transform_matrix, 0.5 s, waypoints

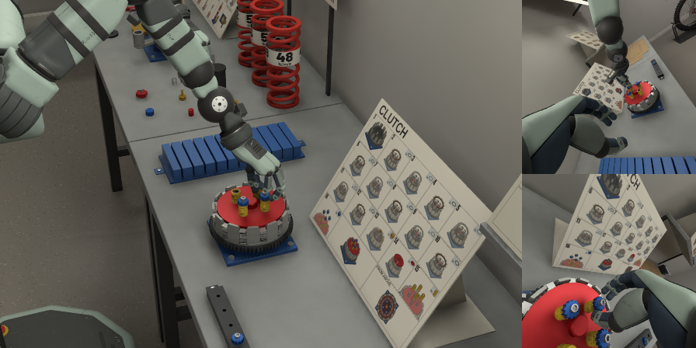R 516 -262 128, -1 -1 -100, 66 -75 0, 28, tips 13 19 104, 20 60 105, 5 59 105, -8 34 55. L 458 31 253, -5 -26 -97, -51 84 -20, 29, tips 13 -18 105, 20 -60 105, 5 -60 106, -8 -34 55. Base. Camera 95 -1469 1054, 27 78 -57, 94 -33 -1
right matrix: 0.751 0.660 -0.006 0.516 0.660 -0.751 -0.006 -0.262 -0.009 0.001 -1.000 0.128; gripper: 0.028; thumb: 0.013 0.019 0.104; index: 0.020 0.060 0.105; middle: 0.005 0.059 0.105; ring: -0.008 0.034 0.055
left matrix: -0.859 -0.509 -0.049 0.458 -0.482 0.838 -0.258 0.031 0.172 -0.198 -0.965 0.253; gripper: 0.029; thumb: 0.013 -0.018 0.105; index: 0.020 -0.060 0.105; middle: 0.005 -0.060 0.106; ring: -0.008 -0.034 0.055
base: 0.000 0.000 0.000

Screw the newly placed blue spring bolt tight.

right matrix: -0.140 0.990 -0.002 0.515 0.990 0.140 -0.006 -0.264 -0.006 -0.003 -1.000 0.127; thumb: 0.012 0.020 0.104
left matrix: -0.859 -0.509 -0.049 0.458 -0.482 0.838 -0.256 0.030 0.171 -0.196 -0.966 0.253
